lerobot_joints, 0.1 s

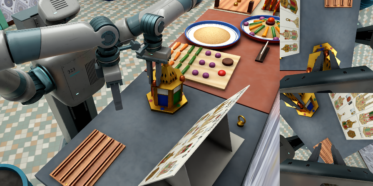R joints 145 26 -114 106 -42 83 12, 467 -96 240, 0 0 -100, 82 -58 0, 42. L joints 124 38 -93 123 -58 90 10, 434 141 153, 0 -1 -100, -96 -26 0, 22. Torso joints 488. Base. Camera 939 -449 794, -53 52 -67, 75 66 -8
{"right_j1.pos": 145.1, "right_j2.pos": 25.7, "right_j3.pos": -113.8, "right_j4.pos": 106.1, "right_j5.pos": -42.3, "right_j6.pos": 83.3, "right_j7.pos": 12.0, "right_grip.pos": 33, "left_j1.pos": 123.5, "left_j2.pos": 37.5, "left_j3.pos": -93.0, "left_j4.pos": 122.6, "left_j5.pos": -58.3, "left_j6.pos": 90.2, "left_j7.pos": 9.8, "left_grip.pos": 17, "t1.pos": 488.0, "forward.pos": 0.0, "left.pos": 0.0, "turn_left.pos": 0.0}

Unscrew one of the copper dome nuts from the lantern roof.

{"right_j1.pos": 145.1, "right_j2.pos": 25.6, "right_j3.pos": -113.8, "right_j4.pos": 106.0, "right_j5.pos": -42.3, "right_j6.pos": 83.3, "right_j7.pos": 12.0, "right_grip.pos": 33, "left_j1.pos": 125.4, "left_j2.pos": 37.4, "left_j3.pos": -95.3, "left_j4.pos": 122.5, "left_j5.pos": -57.7, "left_j6.pos": 88.7, "left_j7.pos": 22.3, "left_grip.pos": 12, "t1.pos": 487.7, "forward.pos": -0.1, "left.pos": 0.1, "turn_left.pos": 0.0}
